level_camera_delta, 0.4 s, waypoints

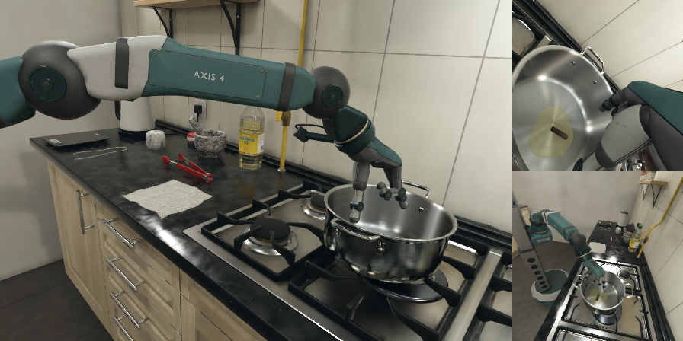R 233 244 515, 16 97 -18, 91 -7 42, 69, tips 15 -11 123, 15 103 125, 6 43 75. Camera 402, 2 34 94, 100 -6 0

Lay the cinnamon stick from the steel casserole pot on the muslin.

R509525503501501500475t500514501i500477485m500500500
